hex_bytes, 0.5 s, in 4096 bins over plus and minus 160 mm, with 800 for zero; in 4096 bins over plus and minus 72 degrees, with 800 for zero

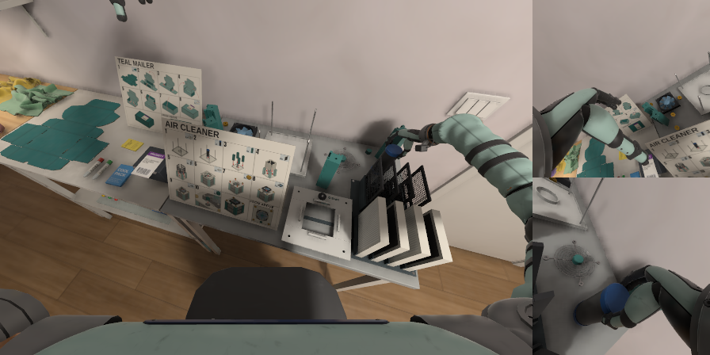R 468 498 465, 0 100 0, -24 0 97, 48, tips 13 9 104, 18 69 105, 4 69 105. L -222 88 414, 0 100 0, 0 0 -100, 81, tips 13 10 103, 18 -89 104, 3 -90 105. Base. Head 0 52. Camera 620, 0 82 57, 100 0 0

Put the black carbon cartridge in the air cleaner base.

A5C94262280080080098B8008008008008008008008008008058007FF800800800000800800800800800800800800800800800800800800
